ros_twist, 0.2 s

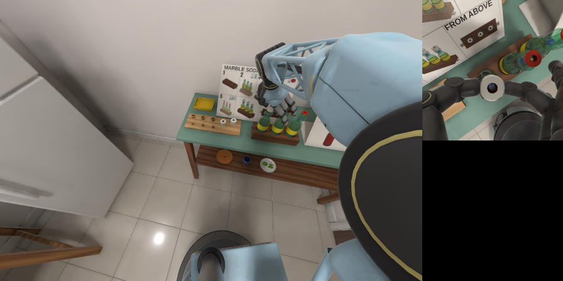R 297 751 203, 39 19 -90, 58 -81 8, 29, tips 0 -28 157, 30 95 176, 0 24 159, -30 95 176. Base. Head 83 55. Camera -52 275 675, 7 56 -82, 99 -12 0

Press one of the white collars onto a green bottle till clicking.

twist: {linear: {x: 0.000, y: 0.002, z: -0.022}, angular: {x: 0.00, y: 0.00, z: 0.00}}
gripper: {position: 0.014}
thumb: {thumb_x: 0.000, thumb_y: 0.000, thumb_z: 0.000}
index: {index_x: 0.000, index_y: 0.000, index_z: 0.000}
middle: {middle_x: 0.000, middle_y: 0.000, middle_z: 0.000}
ring: {ring_x: 0.000, ring_y: 0.000, ring_z: 0.000}
cmd_vel: {linear: {x: 0.000, y: 0.000}, angular: {z: 0.00}}
head: {pan: 0.00, tilt: 0.00}
